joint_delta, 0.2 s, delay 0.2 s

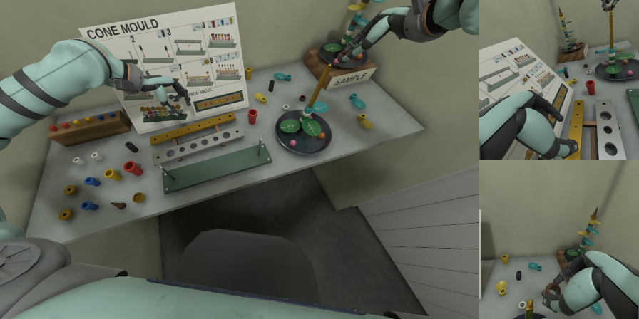R joints 76 71 -36 113 94 -89 112, 577 -178 253, 15 50 -85, 96 -28 0, 11, tips 13 23 104, 13 55 105, 5 37 53. L joints 49 80 -29 114 114 -63 41, 502 222 130, -18 -38 -91, -91 42 0, 21, tips 13 -16 105, 13 -62 105, 5 -37 62. Torso joints 170. Base. Camera 180 10 465, 45 8 -89, 12 -99 -3

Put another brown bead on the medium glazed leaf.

R505497504502515503489489t501510498i501491497m500500500 L500500500500500500500499t500500500i500500500m500500500 B500500500
